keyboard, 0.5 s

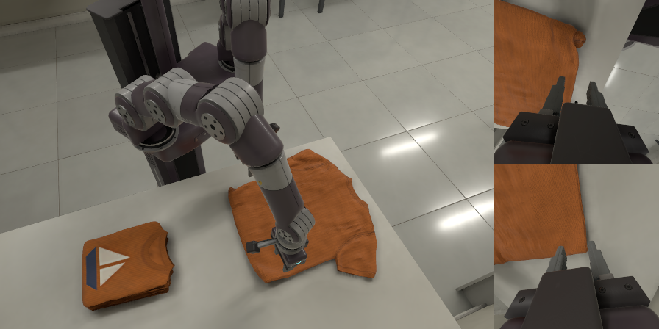R 99 818 275, 0 100 0, 37 0 -93, 40. L 9 819 574, 1 100 1, -38 0 92, 41. Base. Camera 1732, 0 82 58, 100 0 0

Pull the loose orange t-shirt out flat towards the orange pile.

R> d3 f7 s8 e2 L> a11 f7 s6 e2
